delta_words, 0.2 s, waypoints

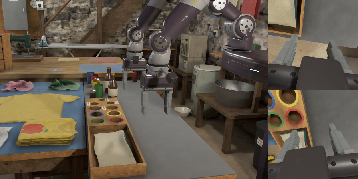R 7 294 1062, 0 100 -1, 97 0 24, 67. L 80 293 770, 0 100 0, 98 0 20, 67. Base. Camera 486, 1 28 96, 100 -3 0

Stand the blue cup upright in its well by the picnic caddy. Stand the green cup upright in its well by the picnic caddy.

R left 5 up 17 away 57 cw 1 open 7 L right 6 up 17 away 6 tipaway 0 open 7 B500501500
